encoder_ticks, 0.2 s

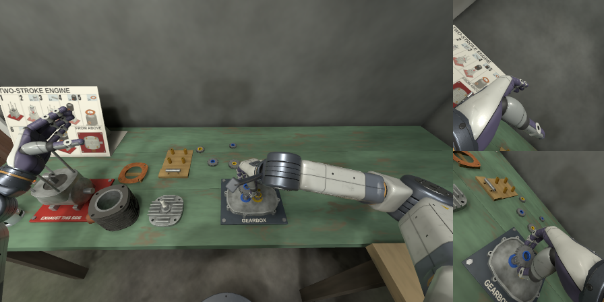R joints 61 40 -71 133 39 -89 65, 441 -70 90, 1 0 -100, 95 32 1, 50, tips 15 13 124, 24 78 125, 6 79 125, -10 42 56, -22 42 51. L joints -13 35 37 120 103 -28 30, 486 399 299, 61 -78 11, -73 -61 -31, 96, tips 15 12 123, 21 -106 124, 4 -106 125, -13 -107 122, -28 -104 102. Torso joints 599. Base. Camera 132 -1 554, 71 -1 -70, -1 -100 0
2741,2501,1237,3561,2487,1034,2785,50,15,13,124,24,78,125,6,79,125,-10,42,56,-22,42,51,1903,2444,2471,3416,3219,1725,2395,96,15,12,123,21,-106,124,4,-106,125,-13,-107,122,-28,-104,102,599,0,0,2048

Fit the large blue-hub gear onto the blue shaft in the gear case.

2734,2505,1233,3560,2479,1045,2779,36,16,28,123,23,72,124,6,71,123,-10,42,56,-22,41,52,1903,2444,2472,3416,3219,1724,2394,96,15,12,123,21,-106,124,4,-106,125,-13,-107,122,-28,-104,102,599,0,0,2048
